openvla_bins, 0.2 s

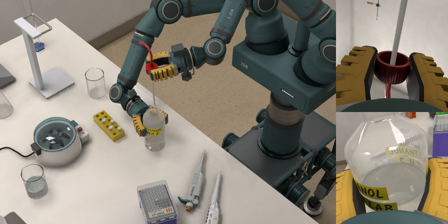R -46 46 1879, 61 56 -56, -79 45 -42, 66. L -48 -131 1691, -96 27 -6, 24 70 -68, 34. Camera 2375, -2 -70 -72

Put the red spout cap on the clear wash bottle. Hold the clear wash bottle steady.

128 128 128 128 128 128 169 128 128 128 128 128 128 8
